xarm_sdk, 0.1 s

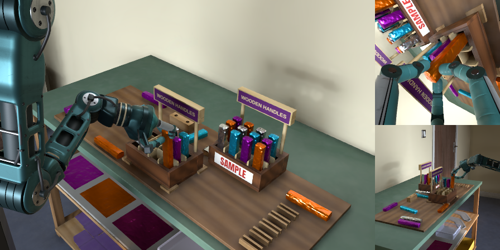R 370 183 189, 62 34 -71, -73 58 -36, 22, tips 0 -23 152, 10 6 148, -20 12 152. Base. Camera 182 -732 834, 23 81 -55, 97 -26 2
arm.set_servo_cartesian([369.8, 182.9, 189.3, -153.4, 37.3, -111.6])
arm.set_gripper_position(128)
arm.move_thumb(0.0, -22.9, 152.1)
arm.move_index(10.1, 5.8, 148.5)
arm.move_middle(-20.5, 11.8, 151.8)
base.move(0.0, 0.0, 0.0)

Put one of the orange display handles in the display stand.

arm.set_servo_cartesian([369.8, 182.9, 188.5, -153.4, 37.4, -111.6])
arm.set_gripper_position(41)
arm.move_thumb(-1.0, -9.9, 146.6)
arm.move_index(8.7, 5.4, 148.0)
arm.move_middle(-7.5, -1.2, 144.3)
base.move(-0.1, 0.0, 0.0)
